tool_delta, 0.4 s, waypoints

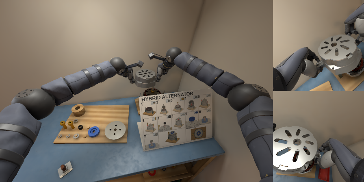R 141 366 617, -14 99 0, 6 1 100, 5, tips 14 33 123, 16 61 125, 7 45 63, -10 43 56, -22 42 51. L -27 365 595, 22 96 19, -2 20 -98, 5, tips 16 -34 123, 16 -63 125, 6 -45 63, -10 -43 56, -22 -42 51. Base. Camera 618, 0 60 80, 100 0 0

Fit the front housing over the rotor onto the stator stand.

R438522504500500497495t510535482i507467482m500500500r500500500l500500500 L558490528501499496495t501467484i507536481m500500500r501501500l500500500 B500500500
